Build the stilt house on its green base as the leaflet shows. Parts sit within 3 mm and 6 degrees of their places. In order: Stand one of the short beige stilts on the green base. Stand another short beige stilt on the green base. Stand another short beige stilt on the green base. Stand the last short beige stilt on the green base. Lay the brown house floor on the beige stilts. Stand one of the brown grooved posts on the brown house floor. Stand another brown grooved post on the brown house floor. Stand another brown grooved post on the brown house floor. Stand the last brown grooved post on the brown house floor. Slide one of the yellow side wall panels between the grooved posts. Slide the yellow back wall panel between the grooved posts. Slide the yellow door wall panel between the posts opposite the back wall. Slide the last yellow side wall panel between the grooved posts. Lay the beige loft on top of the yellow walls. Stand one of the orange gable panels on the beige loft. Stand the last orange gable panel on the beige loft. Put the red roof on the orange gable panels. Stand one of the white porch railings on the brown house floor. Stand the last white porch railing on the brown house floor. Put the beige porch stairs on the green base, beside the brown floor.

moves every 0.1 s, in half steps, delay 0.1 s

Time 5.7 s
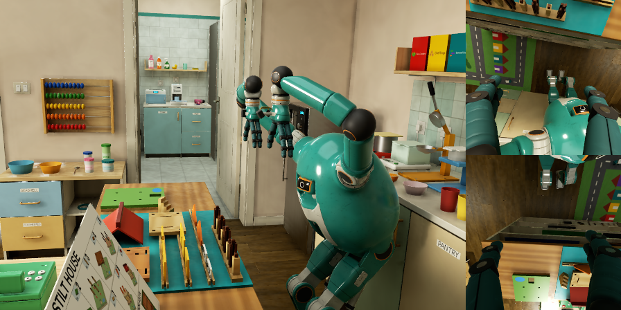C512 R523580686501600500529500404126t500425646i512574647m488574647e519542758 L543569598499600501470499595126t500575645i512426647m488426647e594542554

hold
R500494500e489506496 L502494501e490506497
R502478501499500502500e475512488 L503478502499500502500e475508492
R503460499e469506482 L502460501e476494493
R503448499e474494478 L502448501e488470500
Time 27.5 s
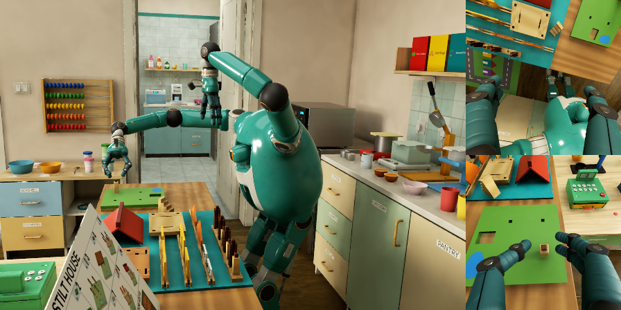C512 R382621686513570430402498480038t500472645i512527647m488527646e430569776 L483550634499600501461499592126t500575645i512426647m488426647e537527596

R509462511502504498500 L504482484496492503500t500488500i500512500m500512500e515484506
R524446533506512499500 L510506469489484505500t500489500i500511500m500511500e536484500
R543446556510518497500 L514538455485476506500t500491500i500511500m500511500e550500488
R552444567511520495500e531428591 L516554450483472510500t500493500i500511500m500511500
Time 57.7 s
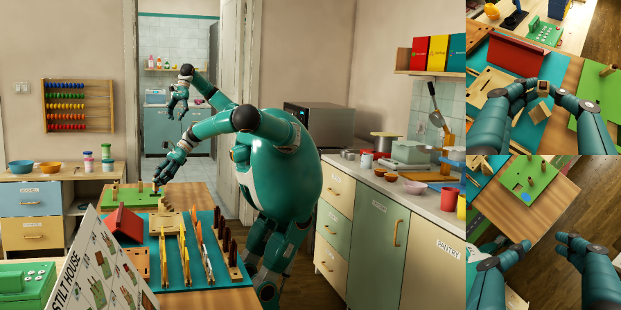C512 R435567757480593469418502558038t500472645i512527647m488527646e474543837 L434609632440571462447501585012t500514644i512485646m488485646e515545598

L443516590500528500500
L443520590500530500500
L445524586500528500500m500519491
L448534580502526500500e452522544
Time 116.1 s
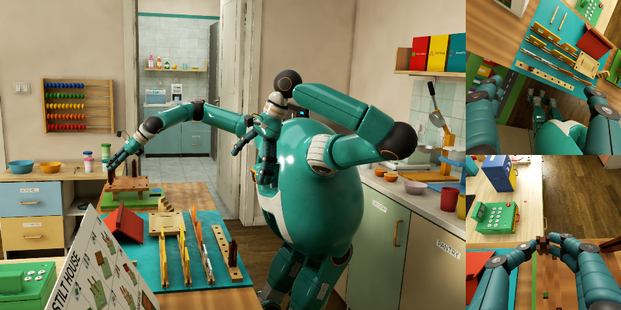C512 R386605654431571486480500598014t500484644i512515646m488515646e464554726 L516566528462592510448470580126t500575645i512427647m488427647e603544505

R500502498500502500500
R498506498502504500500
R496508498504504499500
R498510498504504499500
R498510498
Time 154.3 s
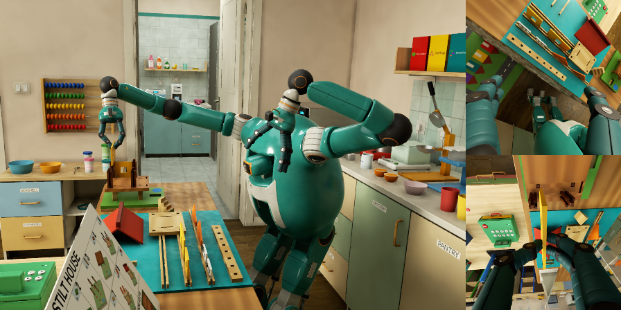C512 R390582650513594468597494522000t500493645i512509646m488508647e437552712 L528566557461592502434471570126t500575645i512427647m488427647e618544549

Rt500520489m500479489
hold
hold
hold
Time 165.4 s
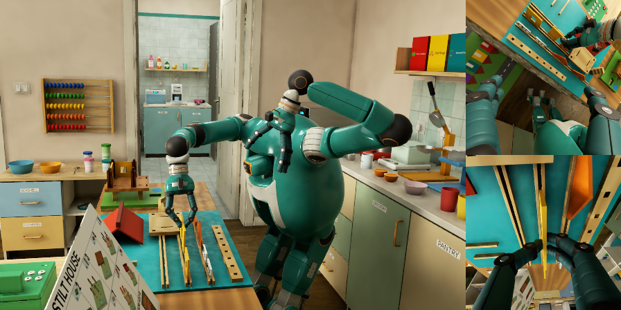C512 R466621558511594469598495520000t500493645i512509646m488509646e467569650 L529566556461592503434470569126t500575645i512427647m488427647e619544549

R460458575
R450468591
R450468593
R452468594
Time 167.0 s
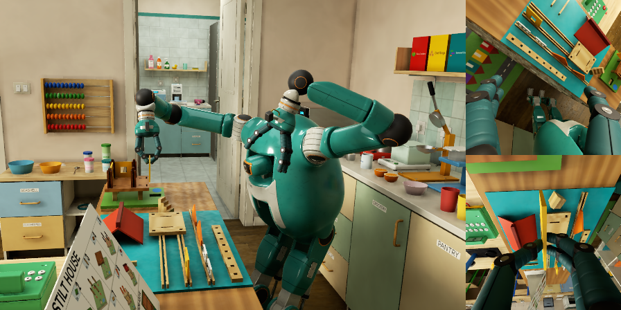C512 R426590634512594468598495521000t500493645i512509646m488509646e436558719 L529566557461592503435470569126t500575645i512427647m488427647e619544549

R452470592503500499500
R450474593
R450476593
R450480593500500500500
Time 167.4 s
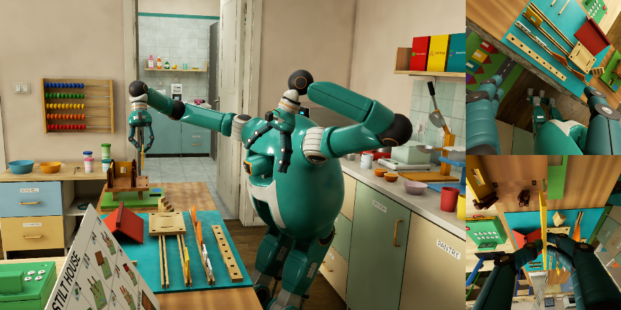C512 R416584654512594469598494521000t500493645i512509646m488509646e439555733 L529566556461592503434470569126t500575645i512427647m488427647e619544549

R450484591
R452494588
R457508577
R471526552
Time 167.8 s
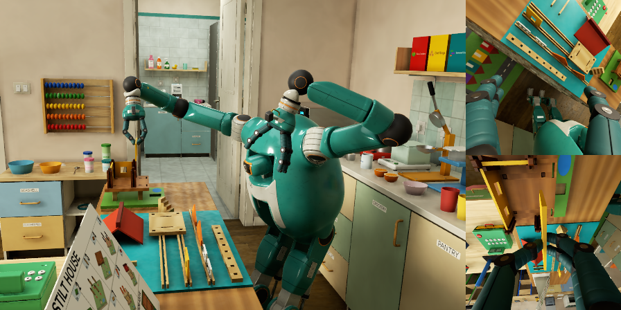C512 R405582673512594469598494521000t500493645i512509646m488509646e442554743 L529566557461592503435470569126t500575645i512427647m488427647e619544549

R487534521
R497524503
hold
hold
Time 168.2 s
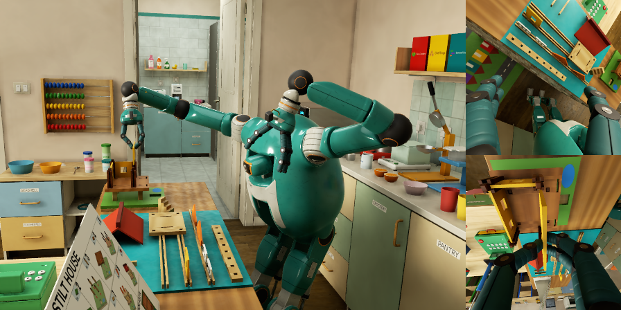C512 R403587678512594469598494521000t500493645i512509646m488509646e444556748 L529566556461592503434470569126t500575645i512427647m488427647e619544549

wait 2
R500502500
R498506499501498498500
R496510499
R496512499501498498500
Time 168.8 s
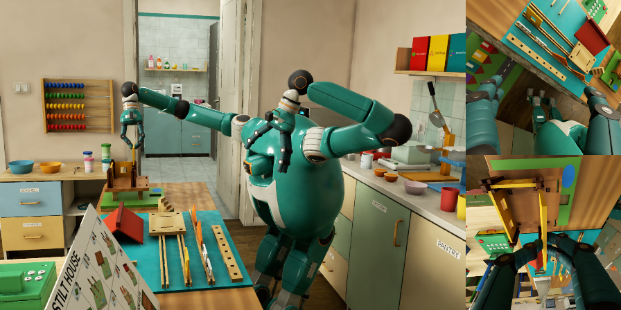C512 R402588678513594469597494522000t500493645i512509646m488509646e444556747 L529566556461592503434470569126t500575645i512427647m488427647e619544549

R498512499
R500512500
R500512500
R500510500
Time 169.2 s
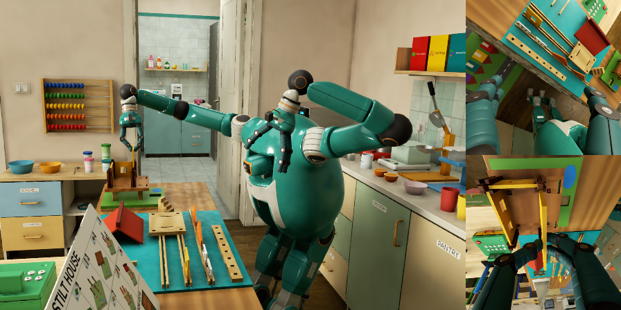C512 R402590678514594470597493522000t500493645i512509646m488509646e443557747 L529566556461592503434470569126t500575645i512427647m488427647e619544549

R500510500
R500510500
R500512500
R500512500
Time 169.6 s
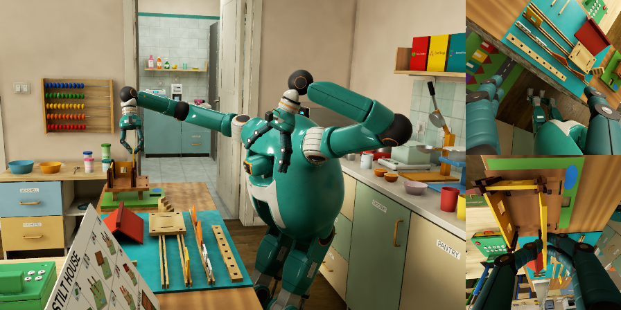C512 R402593678514594470597493523000t500493645i512509646m488509646e443557747 L529566556461592503434470569126t500575645i512427647m488427647e619544549

Rt500521488i500482491m500482491
R500502500
hold
hold
R500516500
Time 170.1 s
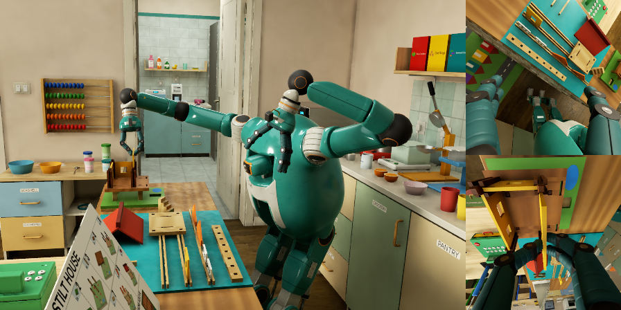C512 R402594678514594470597493522000t500493645i512509646m488509646e443558748 L529566556461592503434470569126t500575645i512427647m488427647e619544549

R498532499
R498542499
R500546500
R500544500
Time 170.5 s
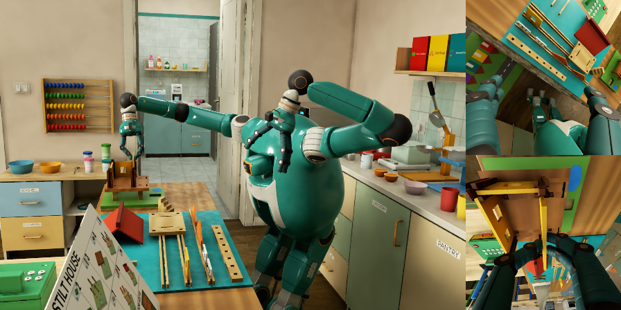C512 R402600678514594470597493523000t500493645i512509646m488509646e443560749 L529566556461592503434470569126t500575645i512427647m488427647e619544549

R500538500e501504504
R500530500
R500520500
hold
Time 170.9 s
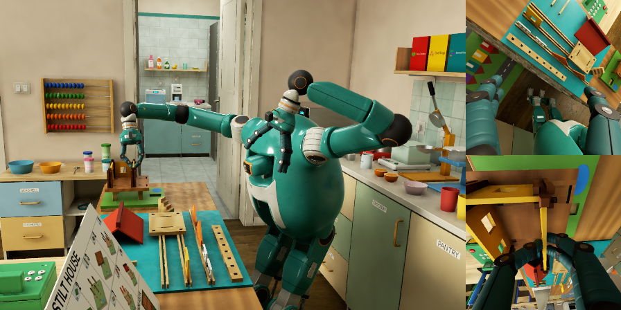C512 R402609678514594470597493523000t500493645i512509646m488509646e444562750 L529566556461592503434470569126t500575645i512427647m488427647e618544549

hold
R500502500
hold
Rt500516492i500487494m500486494
R500500500t500506497i500495498m500495498
Rt500499500i500501500m500501500
Rt500498500i500502500m500502500
R500498500t500497500i500503500m500503500
Rt500496500i500504500m500504500
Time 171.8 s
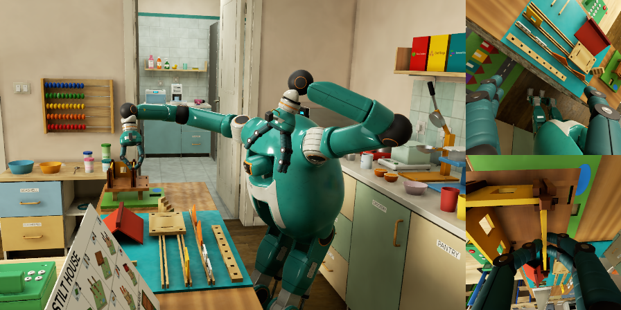C512 R402610678514594470597493523003t500491646i512511647m488511647e444562750 L529566556461592503434470569126t500575645i512427647m488427647e618544549

R500494500t500486500i500511500m500511500
R500480500t500484500i500513500m500513500
R499462496500502500500t500488500i500510500m500510500
R504442480502504501500
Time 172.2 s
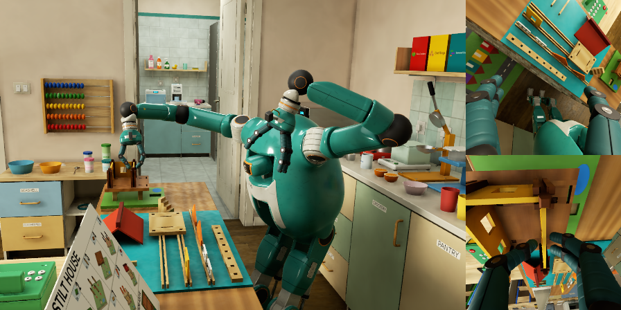C512 R402608678514594470597493523024t500479646i512520647m488520647e444561750 L529566557461592503434470569126t500575645i512427647m488427647e618544549

R510430461502506501500
R519446433504512501500
R524470409504518499500
R527490400504518499500
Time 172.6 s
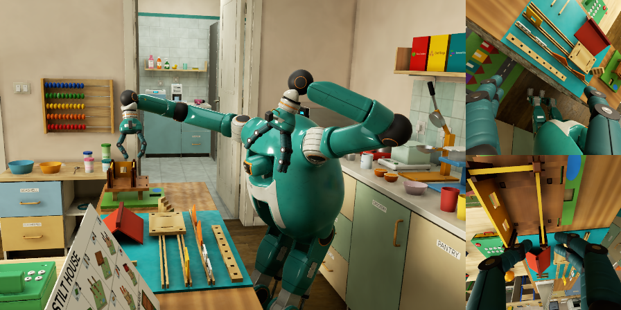C512 R404595670512595470598493517034t500474646i512525647m488525647e441558744 L529566557461592503434470570126t500575645i512427647m488427647e618544549

R527500400504518501500
R529516400504518501500
R529530402502518501500
R525540405502518501500
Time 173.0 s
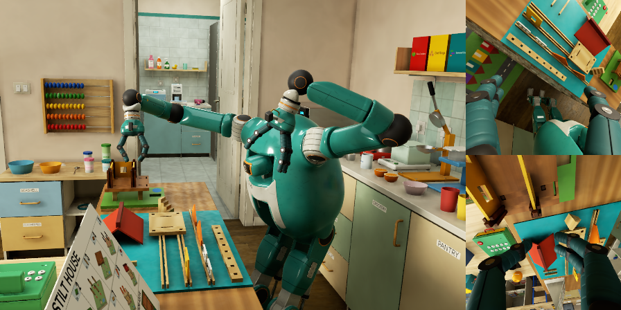C512 R410595648508596472600493503034t500474646i512525647m488525647e437558728 L529566557461592503434470569126t500575645i512427647m488427647e618544549

R524544409504518501500
R521548419504516501500
R517554432502512501500
R510550461499508502500
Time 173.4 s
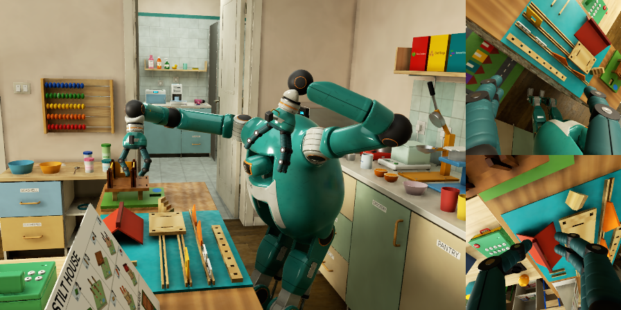C512 R415605628504597474599494490034t500474646i512525647m488525647e435562712 L529566556461592503434470569126t500575645i512427647m488427647e618544549

R504542487
R501524498
hold
R500500500
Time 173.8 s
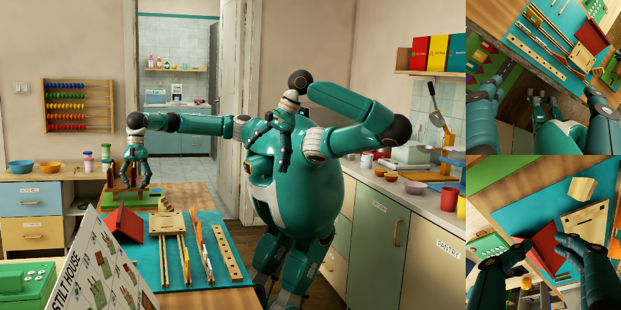C512 R416614623502597474599494486034t500474646i512525647m488525647e435566709 L529566557461592503434470570126t500575645i512427647m488427647e618544549

hold
hold
B501504505
B503510513
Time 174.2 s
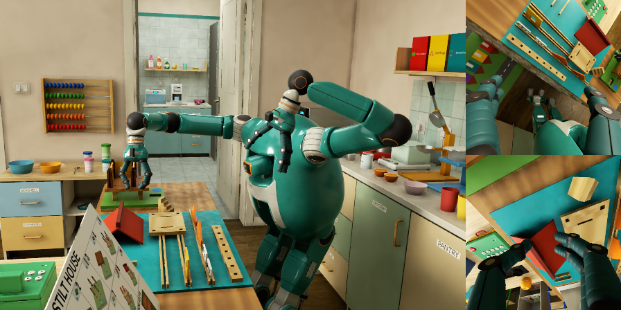C512 R416614623502597474599494486034t500474646i512525647m488525647e435566709 L529566556461592503434470569126t500575645i512427647m488427647e618544549

B504516522
B506522530
B507528536
B508532541
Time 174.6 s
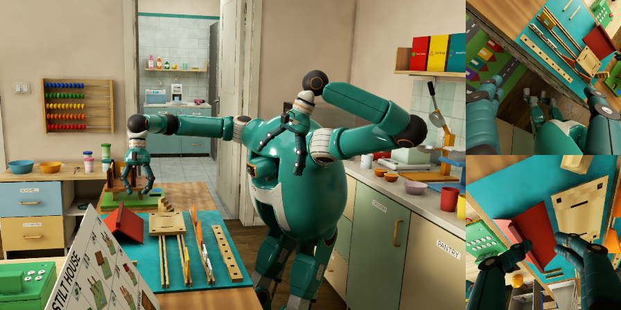C512 R423614605504597474600494494034t500474646i512525647m488525647e435566695 L540566547461592500429470564126t500575645i512427647m488427647e628544547

B508534545
B508534546
B508534545
B508532542
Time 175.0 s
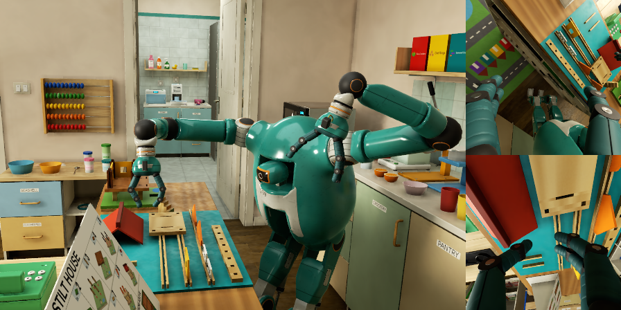C512 R439614572507597475600494507034t500474646i512525647m488525647e439566664 L563566531461592494421470554126t500575645i512427647m488427647e650544543

B508529538
B507524533
B505518526
B503512517
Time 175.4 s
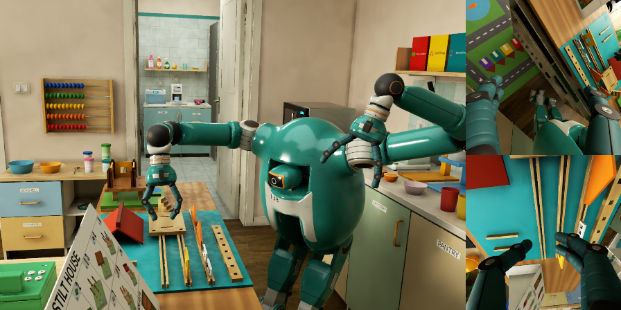C512 R455614547510597476598494518034t500474646i512525647m488525647e445566638 L583567520462592490416470545126t500575645i512427647m488427647e669544541

B501506507
hold
hold
hold
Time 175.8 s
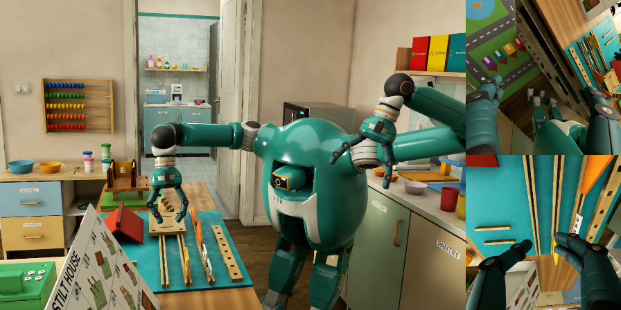C512 R459614544510597476598495520034t500474646i512525647m488525647e448566631 L587566519462592490415470544126t500575645i512427647m488427647e674544542

hold
hold
R505484494
R510474483
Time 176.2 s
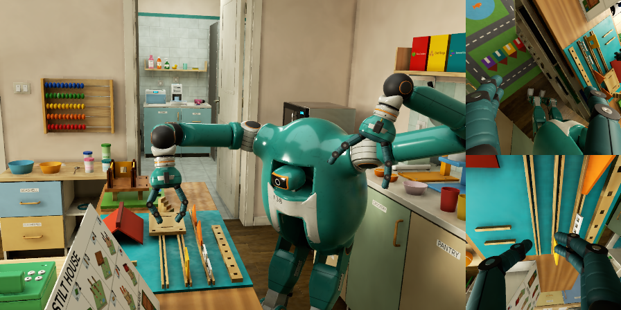C512 R458613544510597476598494520034t500474646i512525647m488525647e448566631 L587566519462592490415470544126t500575645i512427647m488427647e674544542

R527486458
R541512436
R548522423502500501500
R547526420
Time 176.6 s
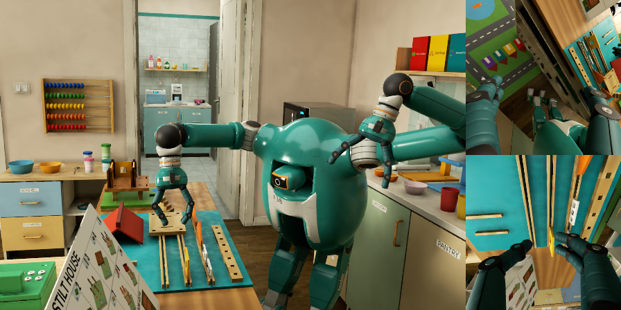C512 R465612533511597477598494520034t500474646i512525647m488525647e452565622 L587566519463592489415470544126t500575645i512427647m488427647e674544542

R545530426500500500500
R540534437
R524534461
R510532483
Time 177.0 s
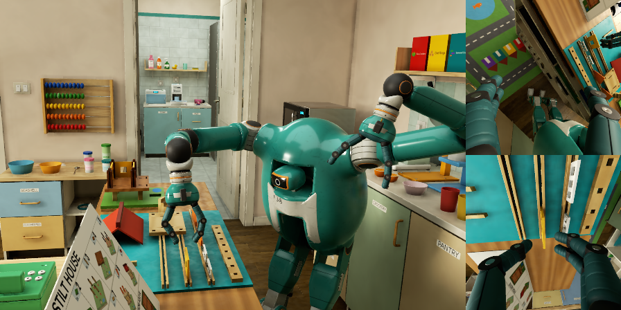C512 R474619518511597478598494520034t500474646i512525647m488525647e464568607 L587566519463592489415470544126t500575645i512427647m488427647e674544542

R501520496
hold
hold
R500502500
R500502500
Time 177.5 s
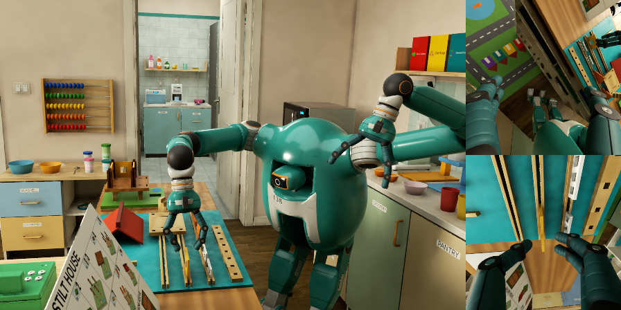C512 R475623517511597477598494520034t500474646i512525647m488525647e466570605 L587566519462592489415470544126t500575645i512427647m488427647e674544542

hold
hold
R500514500t500506500i500495500m500495500
R500528500
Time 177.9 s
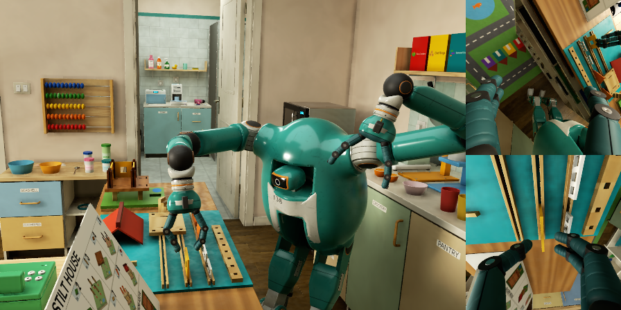C512 R475623517511597477598494520034t500474646i512525647m488525647e466570605 L587566519462592489415470544126t500575645i512427647m488427647e674544542

R500534500502500501500t500506500i500495500m500495500
R500528500t500506500i500495500m500495500
R500516500t500505500i500495500m500495500
Rt500506500i500495500m500495500
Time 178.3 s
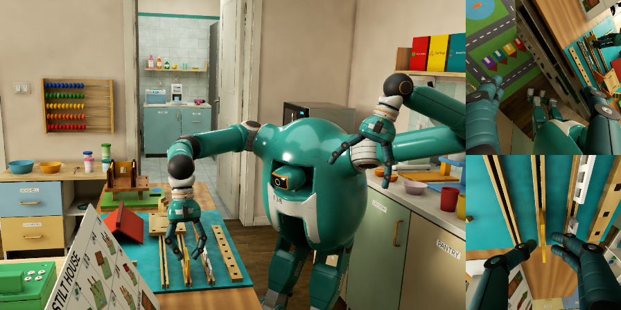C512 R475630517510597478598495520020t500482646i512519647m488519647e466573605 L587566519462592490415470544126t500575645i512427647m488427647e674544542

Rt500506500i500495500m500495500
Rt500505500i500495500m500495500
Rt500506500i500495500m500495500
Rt500505500i500495500m500494500
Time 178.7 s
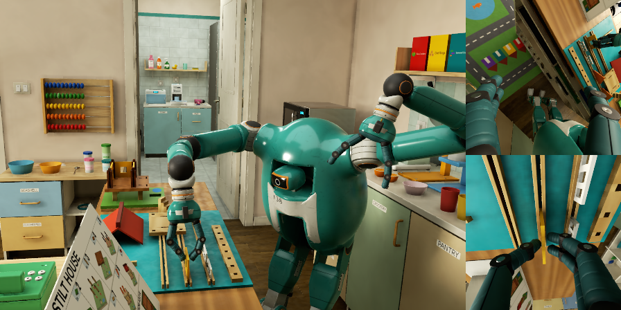C512 R475630517510597478598495520007t500489646i512513647m488513647e466573605 L587566519462592489415470544126t500575645i512427647m488427647e674544542

Rt500506500i500495500m500494500
Rt500501500i500495500m500499500
Rt500509495i500494497m500493496
Rt500517490i500488494m500487493
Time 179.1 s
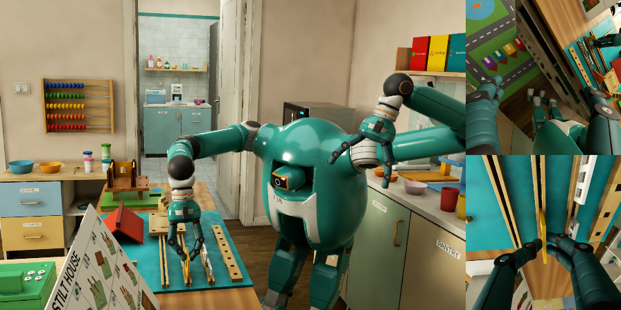C512 R475629517510597478598495520002t500491647i512510647m488510648e466573605 L587566519462592489415470544126t500575645i512427647m488427647e674544542

Rt500524486i500483491m500482491
Rt500522487
hold
hold
R500486500
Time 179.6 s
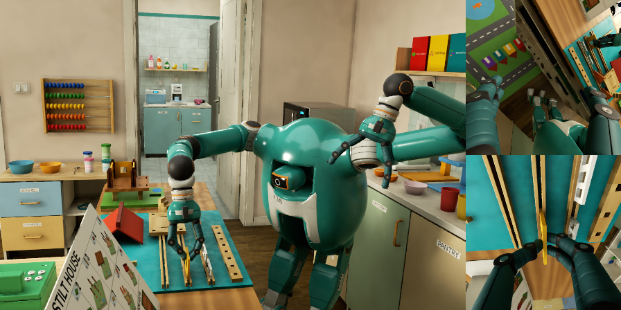C512 R475630517510597478598495520000t500493645i512509646m488509646e466573605 L587566519462592489415470544126t500575645i512427647m488427647e674544542

R499468502500502500500
R492450507500506500500
R485442514500512500500
R472444527500524500500
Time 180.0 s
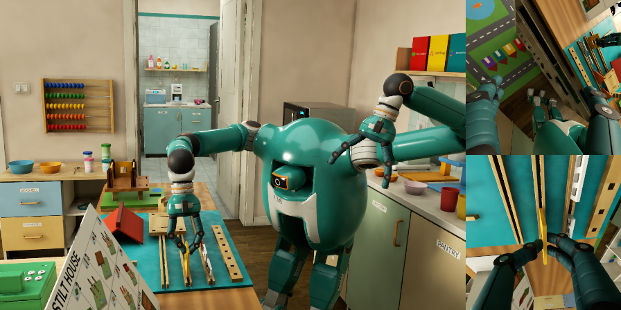C512 R474624518509597478598495518000t500493645i512509646m488509646e465570605 L587566519462592490415470544126t500575645i512427647m488427647e674544542

R461450538500532500500
R456452542500536500500
R453450542500538500500
R455450544500538500500
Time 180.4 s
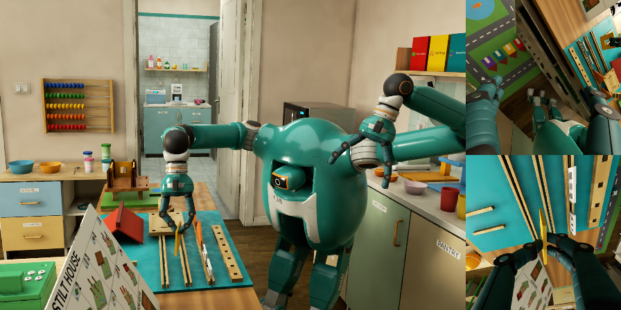C512 R466612525504597476600495497000t500493645i512509646m488509646e459564613 L587566519462592490415470544126t500575645i512427647m488427647e674544542

R456450542500536500500
R456450542500536500500
R456452542500536500500
R454450541500536500500
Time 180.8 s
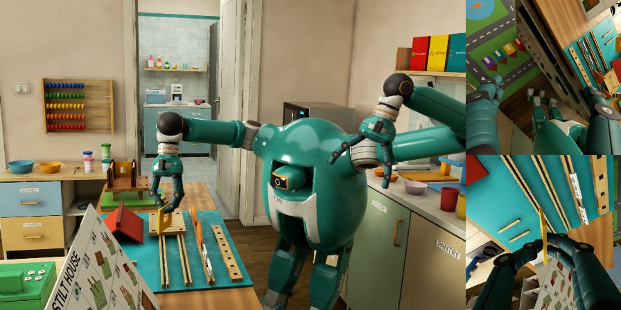C512 R456601534497597475595495469000t500493645i512509646m488509646e453558622 L587566519462592490415470544126t500575645i512427647m488427647e674544542

R454450541500536500500
R456450542498538499500
R456452542498538499500
R457454540500534500500
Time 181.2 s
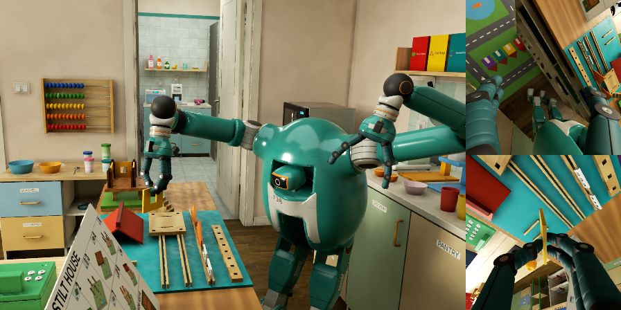C512 R446590543490597476582495444000t500493645i512509646m488509646e451552629 L587566519462592490415470544126t500575645i512427647m488427647e674544542

R461464536502532501500
R472490524500522500500
R483518512501512498500
R494520505
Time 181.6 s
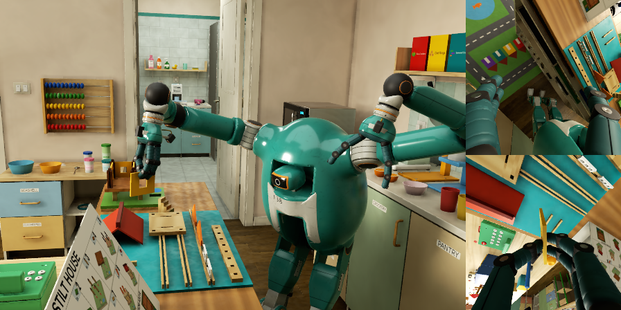C512 R438583551485596479568495427000t500493645i512509646m488509646e449549634 L587566519462592489415470544126t500575645i512427647m488427647e674544542

hold
R501498498499500502500
hold
R500500500
